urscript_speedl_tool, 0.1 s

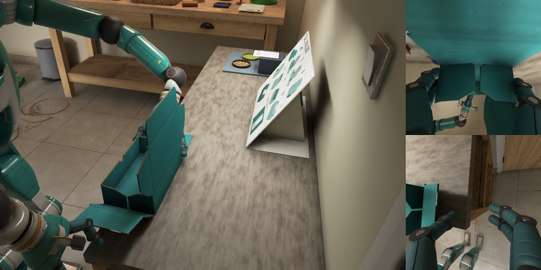R -200 536 350, 39 88 27, -11 33 -94, 55, tips 0 -37 146, 12 36 147, -12 36 147. L -119 550 725, -17 62 -77, 97 -2 -23, 126, tips 0 80 142, 12 -66 148, -12 -68 148. Base. Camera 1383, 1 57 82, 100 -2 0

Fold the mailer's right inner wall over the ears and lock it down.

speedl(in_tool([-0.014, -0.029, -0.002, 0.09, -0.01, 0.04]), a=5) # right
rq_move(142) # right
set_thumb([0.000, 0.000, 0.000]) # right
set_index([0.000, 0.000, 0.000]) # right
set_middle([0.000, 0.000, 0.000]) # right
speedl(in_tool([0.000, 0.000, 0.000, 0.00, 0.00, 0.00]), a=5) # left
rq_move(24) # left
set_thumb([0.000, 0.000, 0.000]) # left
set_index([0.000, 0.000, 0.000]) # left
set_middle([0.000, 0.000, 0.000]) # left
set_base([0.000, 0.000, 0.00])
